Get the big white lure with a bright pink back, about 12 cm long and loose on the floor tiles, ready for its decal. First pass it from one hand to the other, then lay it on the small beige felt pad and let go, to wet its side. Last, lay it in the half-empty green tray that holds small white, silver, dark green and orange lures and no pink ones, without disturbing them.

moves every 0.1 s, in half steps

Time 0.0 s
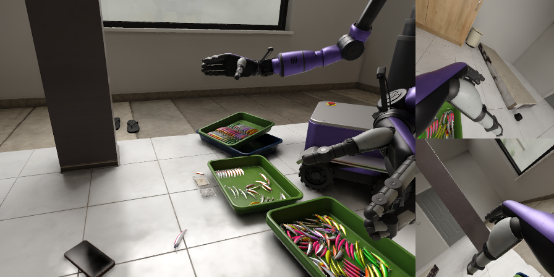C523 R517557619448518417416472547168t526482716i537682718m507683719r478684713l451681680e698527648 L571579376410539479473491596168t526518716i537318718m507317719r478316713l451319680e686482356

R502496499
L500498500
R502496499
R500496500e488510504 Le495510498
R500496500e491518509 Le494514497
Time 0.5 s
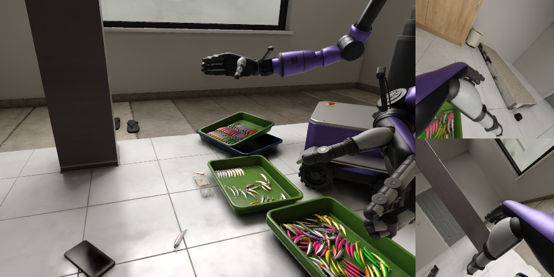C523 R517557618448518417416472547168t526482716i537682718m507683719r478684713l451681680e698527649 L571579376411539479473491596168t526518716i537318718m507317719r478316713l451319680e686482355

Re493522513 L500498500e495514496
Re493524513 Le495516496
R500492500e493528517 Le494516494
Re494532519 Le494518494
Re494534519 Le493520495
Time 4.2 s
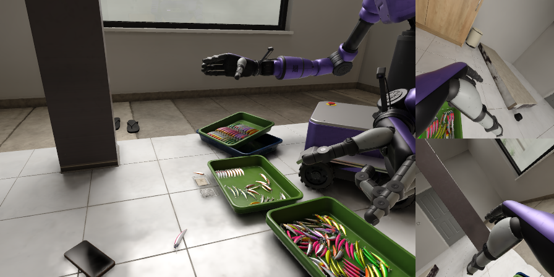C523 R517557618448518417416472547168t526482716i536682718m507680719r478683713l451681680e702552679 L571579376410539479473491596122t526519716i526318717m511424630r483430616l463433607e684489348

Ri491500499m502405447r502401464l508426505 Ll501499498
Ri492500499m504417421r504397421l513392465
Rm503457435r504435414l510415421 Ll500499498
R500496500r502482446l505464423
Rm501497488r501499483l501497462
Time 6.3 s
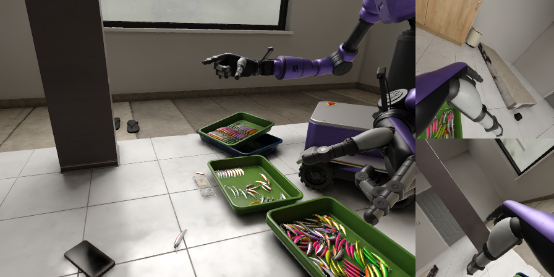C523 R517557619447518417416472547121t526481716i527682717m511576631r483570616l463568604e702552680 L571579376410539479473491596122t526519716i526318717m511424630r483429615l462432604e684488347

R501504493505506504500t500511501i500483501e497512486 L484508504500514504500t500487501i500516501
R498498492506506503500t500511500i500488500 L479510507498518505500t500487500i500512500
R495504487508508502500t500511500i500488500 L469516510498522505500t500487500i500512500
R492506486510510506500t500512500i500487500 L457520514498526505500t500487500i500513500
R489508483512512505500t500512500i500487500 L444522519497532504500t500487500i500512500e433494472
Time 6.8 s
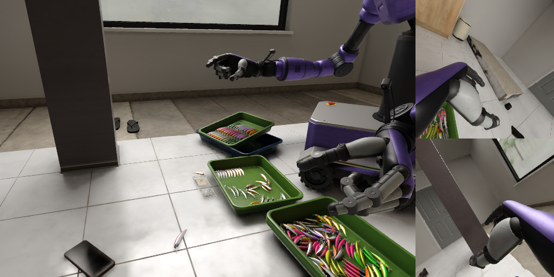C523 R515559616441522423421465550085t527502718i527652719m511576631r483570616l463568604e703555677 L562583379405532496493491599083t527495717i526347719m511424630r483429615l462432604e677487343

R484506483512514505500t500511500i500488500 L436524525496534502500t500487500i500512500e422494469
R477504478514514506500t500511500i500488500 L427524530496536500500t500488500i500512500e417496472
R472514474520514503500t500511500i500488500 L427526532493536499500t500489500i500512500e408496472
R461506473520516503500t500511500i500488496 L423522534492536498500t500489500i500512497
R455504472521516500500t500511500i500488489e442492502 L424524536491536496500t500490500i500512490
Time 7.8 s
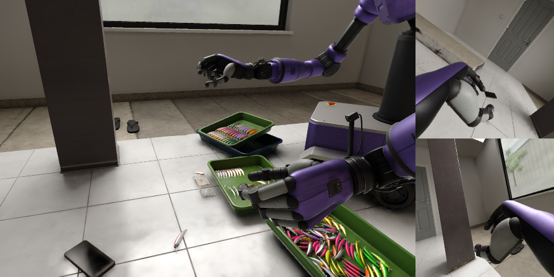C523 R491567604424545453435445553032t527537712i529615698m511576631r483570616l463568604e678552672 L524597402422536552557506582030t527460707i529385698m511424630r483429615l462432604e632483333

R437518463525506482500t502512484i501496500 L441520534486534491500t502492489i501504500
R440522460524504481500t502510490 L447520533485534490500t502490494i500503500
R443524460522502482500t501508496e397452494 L451520531484534491500t500496502i500503499
R448526462521500480500t499499504i500497499m500501499r500500499 L455518526482532492500t500495501i501510496m500500496r500500496l501500497
R454524465520498478500t499502502i501491496m500500496r500501496l501501497 L459518524484532491500t500501499i500501500m500499500r500500501l501500500
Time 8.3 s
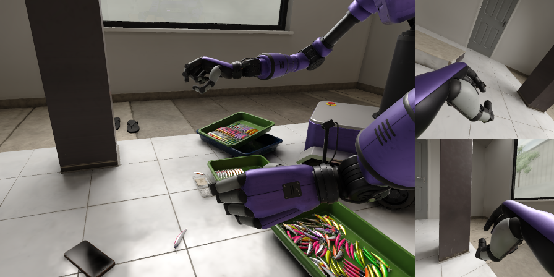C523 R475576595430563468430445546017t529550697i530611698m511576630r483570616l463568604e652542670 L511605413445547569581511558018t528451699i530389697m511424629r483429615l463431604e609475333

R463522465516496480500t500498499i499500500m499500500r500500499l501500500 L462518523484532491500t501499497r500500501
R471524470515496481500t501504497e425448490 L466518521482532492500t500498498
R478522476512496484500i499505502e433450493 L470518516483532493500
R481516481510496485500t501503499l500500501e446460488 L472516515481532494500t500497500m500500501
R489516483507496487500e459472488 L474516511480532492500
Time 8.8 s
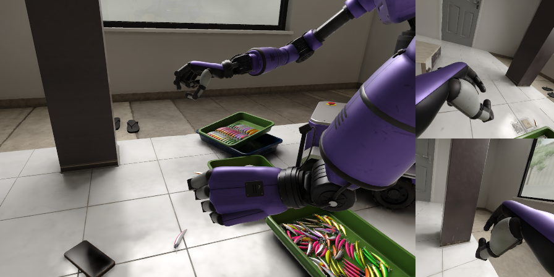C523 R467583587441577474421451537015t529552696i530611698m511576630r483570615l463568604e635531666 L504611419471560575596511528016t529448696i530388698m511424629r483430615l463432604e589467337

R492512489506496490500 L478516510480532492500
R494506489505496493500 L479516502478530493500
R495504491 L481516499478530493500
L480512497478530496500
R502500499502500499500 L480514492476528497500
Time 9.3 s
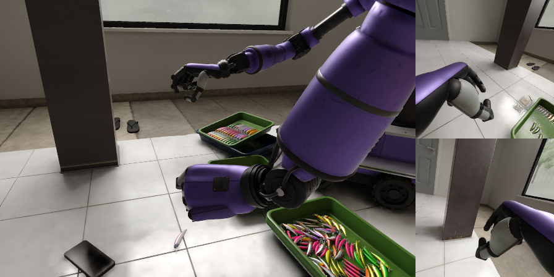C523 R466587585446581476418455534014t529553696i530611698m511576630r483570615l463568604e630528665 L501618420498573568600507495015t529447696i530388698m511424630r483430615l463432604e577462341

L478514489474526498500
Ri501500500 L476514485472526499500
L473512483473522501500
L473512483472518503500
L471512484470514507500
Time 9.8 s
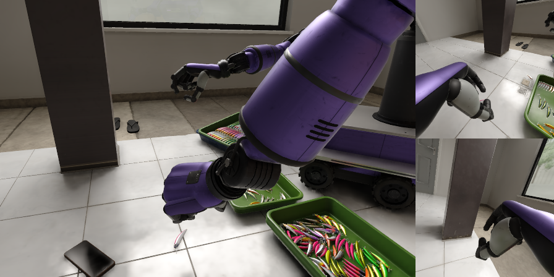C523 R466587585446581477418455534014t530553695i531611698m510576630r483570615l463568604e630527665 L495624415514587548595501470015t529447696i530388698m511424630r483430615l463432604e573461343

Ri499500500 L466512487468510508500
L468510490469506510500
L470506495473502510500
L478508498476500510500
L478508501479500511500
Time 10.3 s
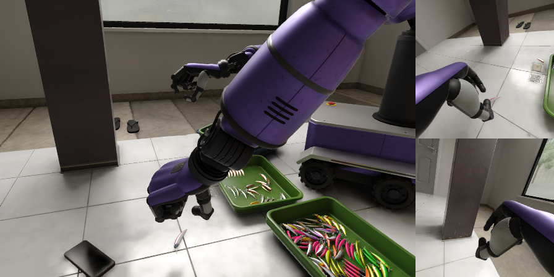C523 R466587585446581477418455534014t530553695i530611698m510576630r483570615l463568604e630527665 L486628411512596525593497464015t529447696i530388698m511424630r483429615l463432604e572462343

L480512501477498512500
L471510509478496514500
L484512508479496511500
L481506510485494510500
L493506508489496508500
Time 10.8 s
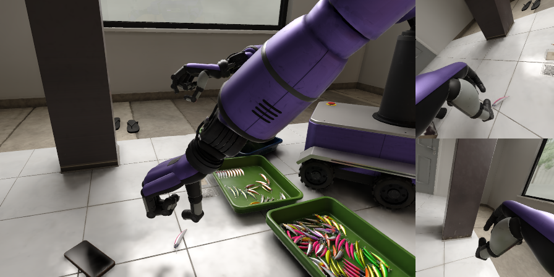C523 R466587585446581477418455534014t530553695i530611698m510576630r483570615l463568604e630528665 L478632412503600504595498468014t529447696i530388698m511424630r483429615l463432604e573470344

L497502506492498506500
L502502504
hold
hold
hold
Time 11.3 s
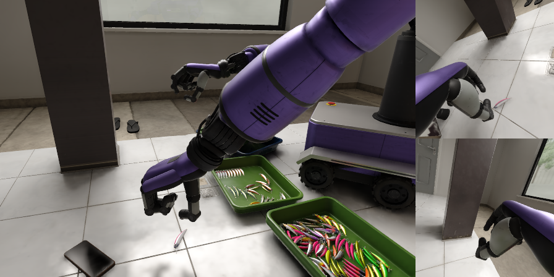C523 R466587585446581477418455534014t530553695i530611698m510576630r483570615l463568604e630527665 L476633412500600500595500469014t529447696i530388698m511424630r483429615l463432604e574473344

hold
hold
hold
R502496499 L507496496
hold
R502496499
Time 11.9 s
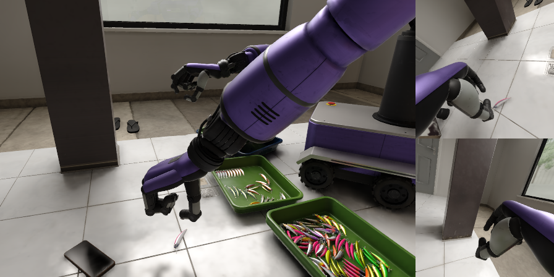C523 R466586585446581477418455534014t530553695i530611698m510576630r483570615l463568604e630527665 L477633412500600500595500469014t529447696i530388698m511424630r483429615l463432604e574473344

hold
hold
L504498498
L506506499
L507518501
L507530505
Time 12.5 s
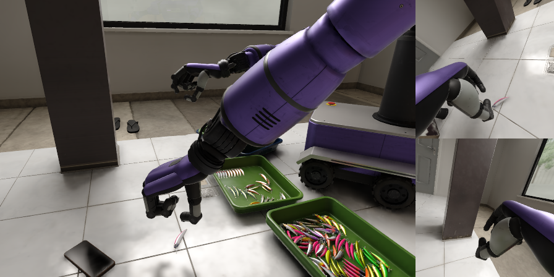C523 R466586585446581477417455534014t530553695i530611698m510576630r483570615l463568604e630527665 L478636413501600500595499469014t529447696i530388698m511424630r483429615l463432604e575475344

L508540507
L508550507499500503500
L508558507
L506558506
L504552503
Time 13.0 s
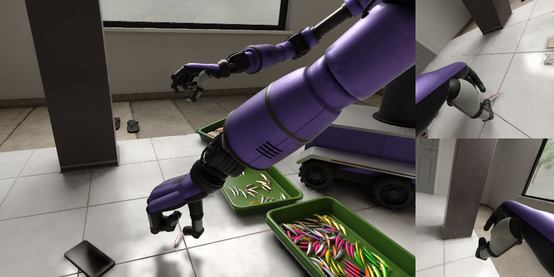C523 R466586585446581477418455534014t530553695i530611698m510576630r483570615l463568604e630527665 L479651415501600500595499468014t529447696i530388698m511424630r483429615l463432604e578490348

L503540501
L502530499
L501520497e501532515
L502514499499500503500e498522513
L501504497
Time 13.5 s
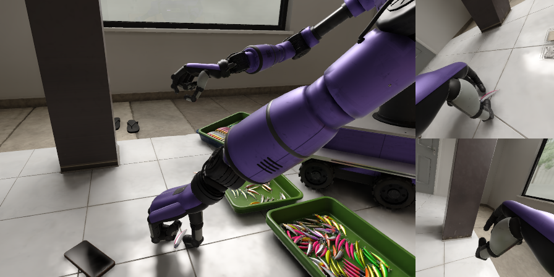C523 R466586585446581477418455534014t530553695i530611698m510576630r483570615l463568604e630527665 L479658415500600500595500468014t529447696i530388698m511424630r483429615l463432604e580498351

hold
hold
hold
Lt500496500i500506500
hold
hold
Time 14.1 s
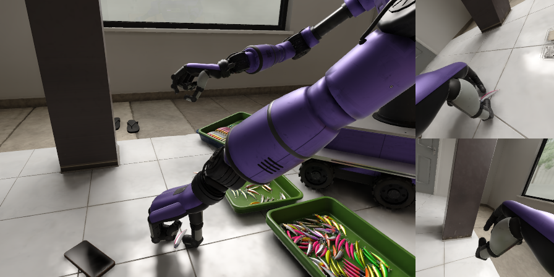C523 R466586585446581477418455534014t530553695i530611698m510576630r483570615l463568604e630527665 L479658415499600500595500468010t529444696i530392698m511424630r483429615l463432604e580499351

Lt500498500i501506500
Lt500498500i501506500
Lt500498500i501506500
Lt500497500i500506500
Lt500497500i500506500
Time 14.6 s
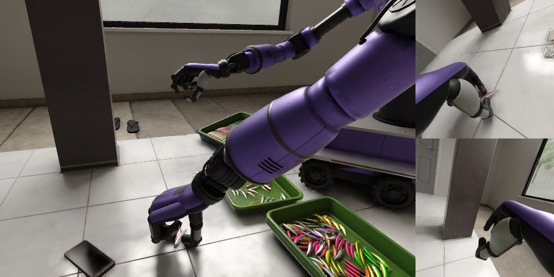C523 R466586585446581477418455534014t530553695i530611698m510576630r483570615l463568604e630527665 L479658414499600500595500468003t529441696i531399699m511424630r483429615l463432604e580499351

Lt500496500i501506500m499500500
Lt500501499i500501499
Lt500498498i500503498m500500499r500500499l500500499
Lt500496499i500505498m501501494r500500495l501500495
hold
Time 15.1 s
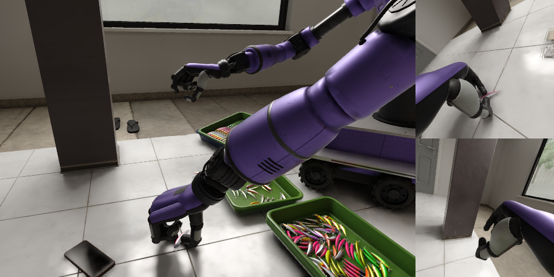C523 R466587585446581477417455534014t530553695i530611698m510576630r483570615l463568604e630527665 L479658414500600500595500468000t529439695i531403697m511424628r483430614l463431603e580499351

Lt501496499m500500494r500500495l501499496
Lt501495498m500500494r500499495l501499496
Lm500500494r500499495l501499496
Lm500500495r500499495l501499496
Lm500499495r499499495l500499496
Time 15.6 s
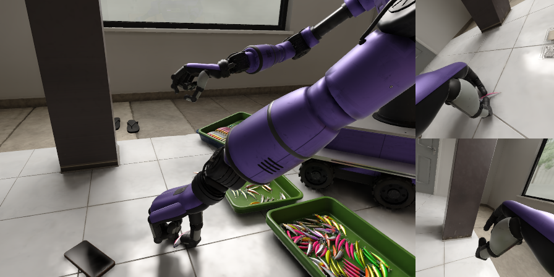C523 R466586585446581477418455534014t530553695i530611698m510576630r483570615l463568604e630527665 L479658414500600500595500468000t529438696i532405698m512425618r483429606l463430596e580499351

hold
L503490501m500498497r499498497l500499497
L503484501
L502478499m500499498r500498498
L501476497
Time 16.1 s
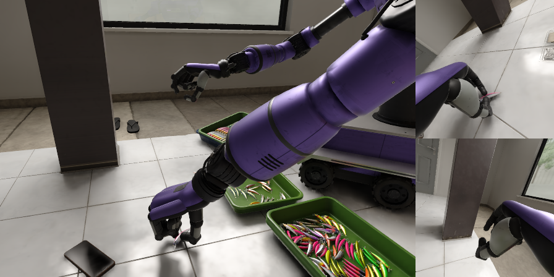C523 R466586585446581477418455534014t530553695i530611698m510576630r483570615l463568604e630527665 L479656415499600500595501468000t529438696i532405698m512422614r482427601l462428592e580497350

L502466499
L503456501
L504446500500500500500
L504438503498500501500
L499438514496504505500
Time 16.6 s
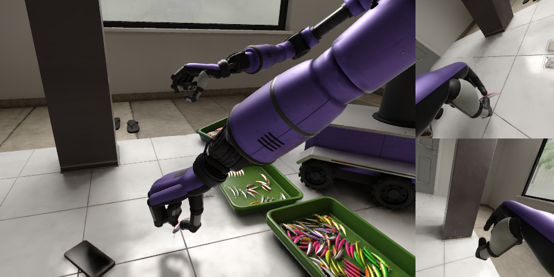C523 R466586585446581477418455534014t530553695i530611698m510576630r483570615l463568604e630527665 L479643415497600499595502469000t529438696i532405698m512422613r483427601l462428591e580486346

L491442530495508507500
L482448551492512506500
L471450570491518505500
L466452584493522504500e470528525
L463456592495524503500e481552528
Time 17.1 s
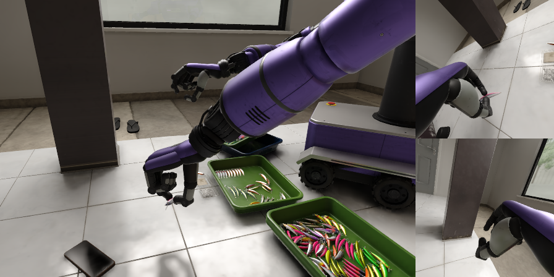C523 R466586585446581477418455534014t530553695i530611698m510576630r483570615l463568604e630527665 L473631427491599493591505458000t529438696i532405698m512422613r483427601l462428591e575484347

L466466598496526502500e487572534
L468474601496526502500e489584542
R500496500 L469476603497526504500e489592551
L472478604499528503500e488598558
L477486605498528501500e487600566
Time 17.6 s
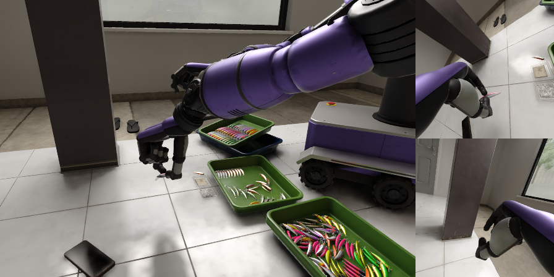C523 R466586585446581477418455534014t530553695i530611698m510576630r483570615l463568604e630527665 L463623457489599488576501435000t529438696i532405698m512422613r483427601l462428591e571503358

L481492608500528500500e472582571
L483490609501530502500
L487492607501530502500
L494498608500530500500
L499502609500532500500
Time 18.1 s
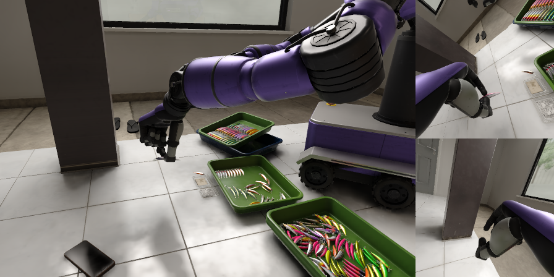C523 R466586585446581477418455534014t530553695i530611698m510576630r483570615l463568604e630528665 L459623486489598486554494416000t529438696i532405698m512422613r483427601l462428591e559516376

L505502606502534499500
L511504605501534497500
L516508602501534497500
L523510599503534496500
L528510591503534496500
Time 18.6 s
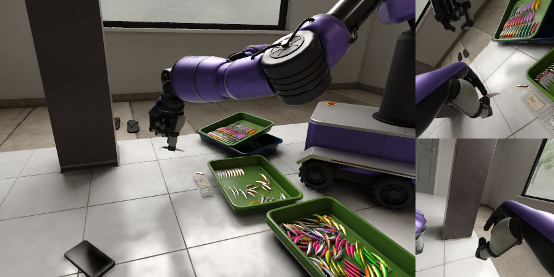C523 R466586585446581477418455534014t530553695i530611698m510576630r483570615l463568604e630528665 L462625514489599487522490403000t529438696i532405698m512422613r483427601l462428591e546522398

L535512586502534495500
L541514580502534495500
L544514574502534495500
L549514567502534495500
L553514560501534493500
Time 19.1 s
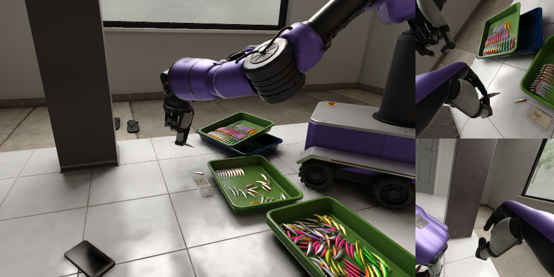C523 R466586585446581477418455534014t530553695i530611698m510576630r483570615l463568604e630528665 L473629536490599490487489401000t529438696i532405698m512422613r483427601l462428591e540527416

L555518552501534493500
L557518547501534493500
L557518540502534492500
L558518532502534492500e495512562
L556522524502534492500e498510560
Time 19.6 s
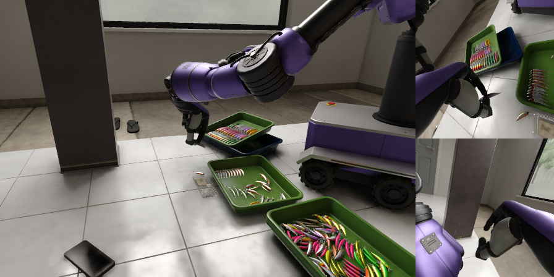C523 R466586585446581477418455534014t530553695i530611698m510576630r483570615l463568604e630528665 L489635548494600494453492412000t529438696i532405698m512422613r483427601l462428591e538530431

L549524519503534494500e501512561
L539524513505530493500
L530526505502526492500
L518530500502522492500
L508536498502516495500
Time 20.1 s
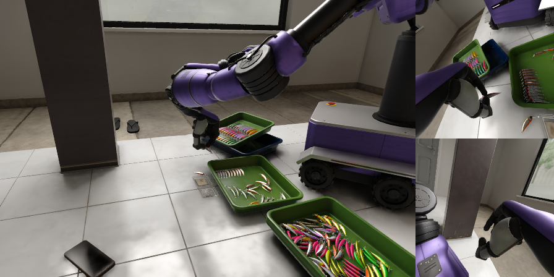C523 R466586585446581477418455534014t530553695i530611698m510576630r483570615l463568604e630527665 L499642552499600500430499429000t529438696i532405698m512422613r483427601l462428591e538532442

L504548498499508498500
L502558499
L502554499
L502540499
L500522500
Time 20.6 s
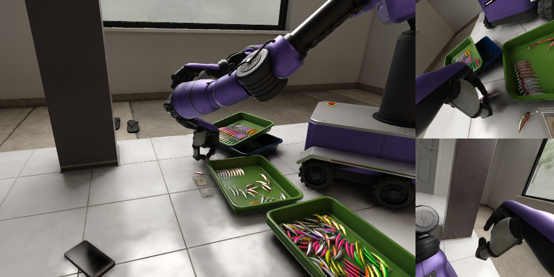C523 R466586585446581477418455534014t530553695i530611698m510576630r483570615l463568604e630527665 L499656552501600500427500432000t529438696i532405698m512422613r483427601l462428591e541535452

L499512498
L501506497
hold
L502498499501500502500
hold
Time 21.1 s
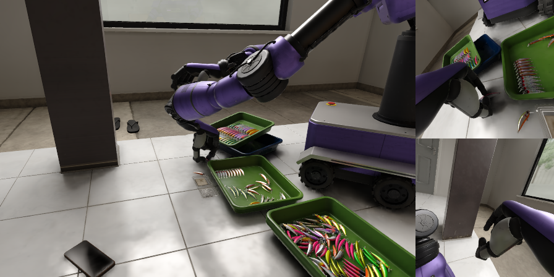C523 R466586585446581477418455534014t530553695i530611698m510576630r483570615l463568604e630527665 L499658552500600499427499431000t529438696i532405698m512422613r483427601l462428591e541536453

Lt501496498i500501500r500499499
Lt500499499
Lt500501500i500499500r500501500l500500501
Lt500502500i500498500r500501500l500500501
Lt500503500i499496500l501500500
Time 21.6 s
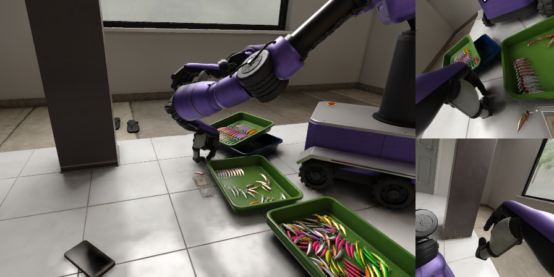C523 R466586585446581477418455534014t530553695i530611698m510576630r483570615l463568604e630527665 L499658552500600500427499431000t529439696i532404698m512422613r483427601l462428592e541536452

Lt500505500i499495500l501500500
Lt500511500i498486500m500501508r500501506l501502504
Lt500506500i498486500m499500508r500502508l501502507
Li498487500m499501506r500501506l500501505
Lt501499500i499492500m499500504r499501504l500501503
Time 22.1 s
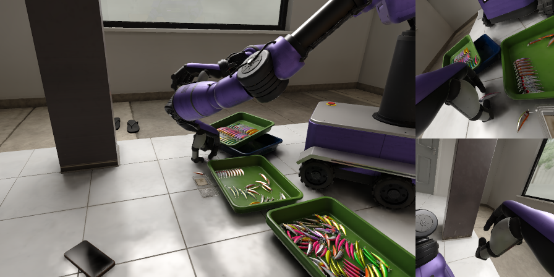C523 R466586585446581477418455534014t530553695i530611698m510576630r483570615l463568604e630527665 L499658552500600500427499431016t529448696i530388697m511423620r483429608l462430598e541536452

Lm500500504r499500504l500500503
Lm500500509
L500496500i500500501m500500504r500500504l501500503
L500490500i500501501m500500504r500500504l501500503
L500482500i500503501m500500503
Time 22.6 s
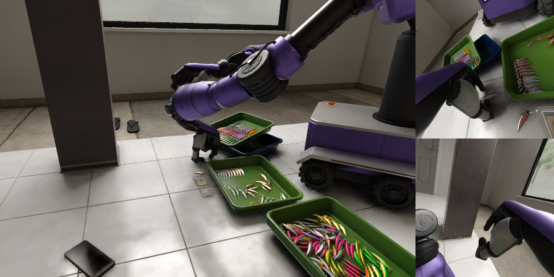C523 R466586585446581477417455534014t530553695i530611698m510576630r483570615l463568604e630527665 L499658552500600500427499431017t529447696i529384698m511423627r482429613l462431602e541536452

L502472499i501504500r500500502l501501502
L502462499i501504500m500500502e491490500
L500448500e486486496
L498440501
L499450503500490496500
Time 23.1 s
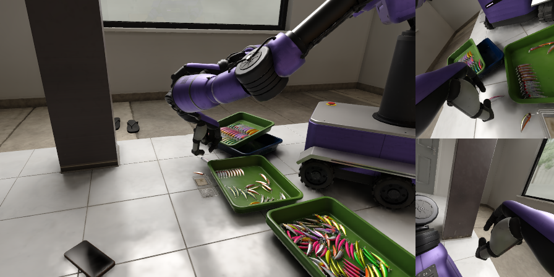C523 R466586585446581477418455534014t530553695i530611698m510576630r483570615l463568604e630527665 L499646552498600500427498431015t530447696i530388698m511424630r483430615l463432604e539533445

L499470503496480493500
L498482505494476489500
L497486511496472488500
L495486516498468488500
L496490518498466488500
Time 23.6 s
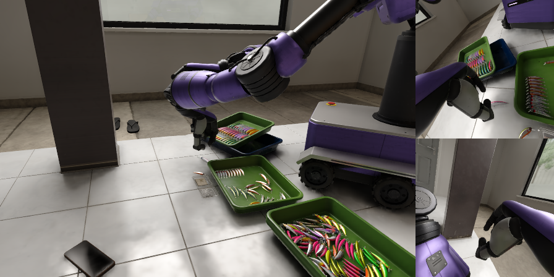C523 R466586585446581477418455534014t530553695i530611698m510576630r483570615l463568604e630527665 L499641554508600496446501416015t530447696i530388698m511424630r483430615l463432604e539533442

L496496522498468488500
L494498526500468487500
L490498528501468486500
L487498527500468484500e504506532
L486498528502468483500
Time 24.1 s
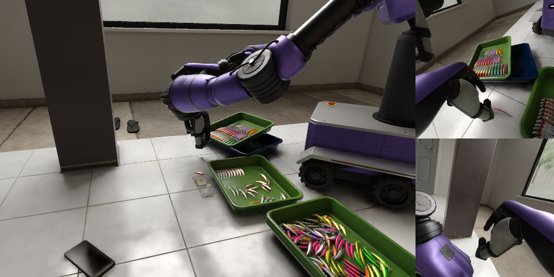C523 R466586585446581477418455534014t530553695i530611698m510576630r483570615l463568604e630527665 L498641561525597499475505403015t530447696i530388698m511424630r483430615l463432604e540535446

L481496528503468485500
L480494526505470484500
L478492523505470484500
L477490521507470483500
L473486517506472481500
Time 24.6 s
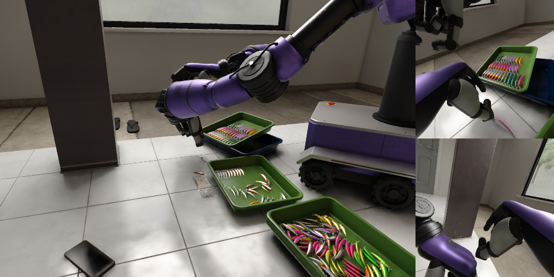C523 R466586585446581477417455534014t530553695i530611698m510576630r483570615l463568604e630527665 L493639569542590512505511401015t530447696i530388698m511424630r483430615l463432604e542536452

L470482512506472481500
L471478509508472480500
L470476503508472480500
L470474498509474479500
R503500496501498497500 L468468492508474477500
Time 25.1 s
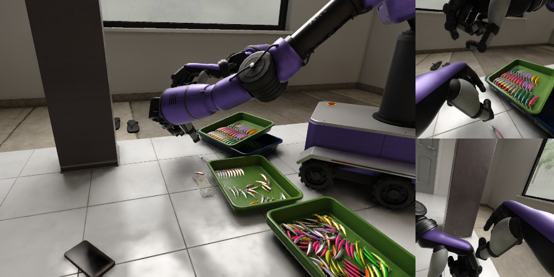C523 R466586585446581477418455534014t530553695i530611698m510576630r483570615l463568604e630527665 L485633572555578530532513406015t530447696i530388698m511424630r483430615l463432604e542537455

R505504493503496496500 L468464487510474476500
R506508490504496495500 L467462481510476476500
R510514488507494492500 L469462476510476476500
R508518485508492489500 L470460469512476476500
R507520478510490488500 L469456462514478475500
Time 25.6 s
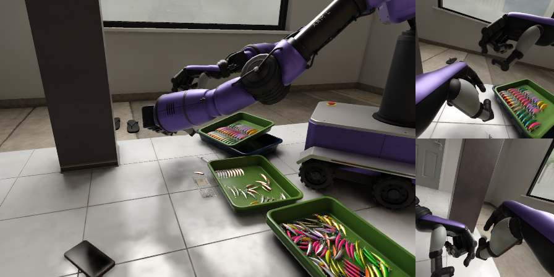C523 R468590582452585478413459528014t530553695i530611698m510576630r483570615l463568604e627524665 L476622568562560551556511418015t530447696i530388698m511424630r483430615l463432604e544538450

R507526471512490484500e462468484 L471456459514478472500e495496496
R511532469513488482500e457462480 L474456455514480472500
R512536467513486482500e456464473 L472456452515480474500
R511538462515484481500e455464467 L474452451517480473500
R514540458515482481500e454464461 L478456446519482472500
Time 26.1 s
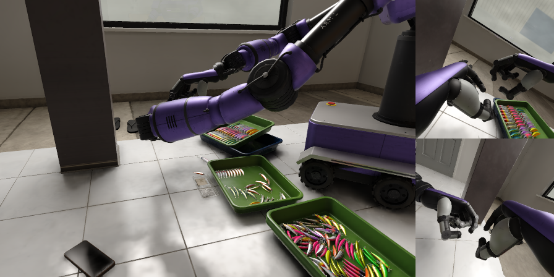C523 R471601574468594484405470512014t530553695i530611698m510576630r483570615l463568604e617515661 L468608557562537570573505432015t530447696i530388698m511424630r483430615l463432604e547541438

R517538459515482481500 L480458445521482471500
R519536463513482482500 L480458445521484471500
R522536461513480482500 L483462443522486473500
R524536464512480484500 L485464447523486472500
R528534467512480484500e487508455 L486464448523486472500
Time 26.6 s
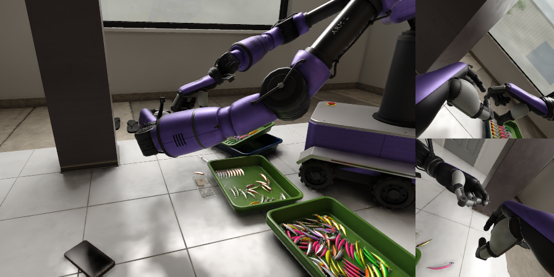C523 R477614563487599492401487492014t530553695i530611698m510576630r483570615l463568604e607507651 L462596543554508583584496446015t530447696i530388698m511424630r483430615l463432604e555545430

R532532471510478485500e504532457 L488466452525488471500
R537534471509476486500e513542461 L487470455526488472500
R538532477507476492500e514540472 L490474460527490474500
R540534481503476494500e510526481 L494478467525492475500
R537530485503478496500 L492478477524492476500
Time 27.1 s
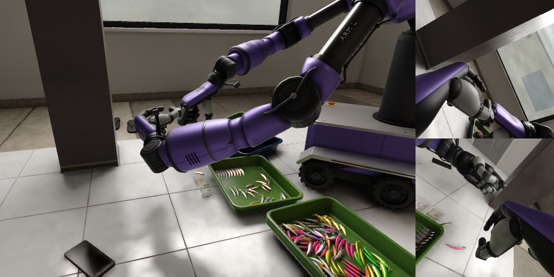C523 R488624557500600500405500468014t530553695i530611698m510576630r483570615l463568604e608513644 L457587531542478588588485454015t530447696i530388698m511424630r483430615l463432604e561549427

R531524486501478497500 L494480485523494479500
R529522487499480498500e511524492 L497488490519496485500
R524522490497484499500e519536490 L499490494514496488500e494508544
R520518491498486501500e517532489 L499490498511498492500e495504541
R514512492499490503500e510518488 L500490500510498493500
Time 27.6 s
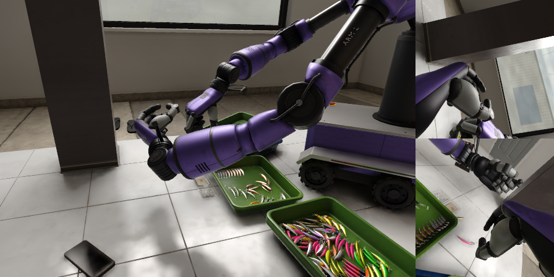C523 R494630554501600501413501451014t530553695i530611698m510576630r483570615l463568604e612517644 L455582528534460585587480456015t530447696i530388698m511424630r483430615l463432604e565553431

R512510493498494501500
R509508495498494501500
R505502497
hold
L502496499
hold
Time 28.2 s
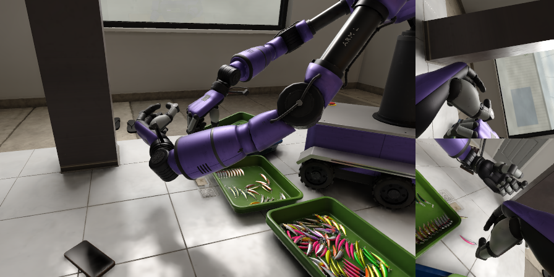C523 R496632553500600500415500447014t530553695i530611698m510576630r483570615l463568604e612518645 L455582528533457584587479456015t530447696i530388698m511424630r483430615l463432604e566553432

hold
hold
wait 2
L501494502
hold
hold
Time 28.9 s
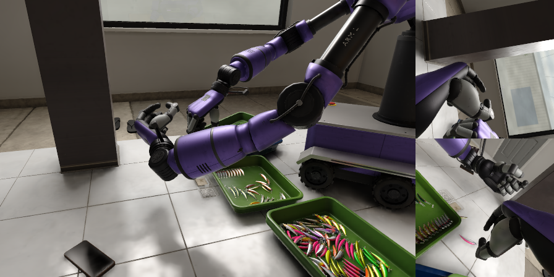C523 R496632553500600500415500448014t530553695i530611698m510576630r483570615l463568604e612518645 L455582529533457584587479456015t530447696i530388698m511424630r483430615l463432604e565553432

hold
R505508497
R508518494
R512532489500498500500
R514538488
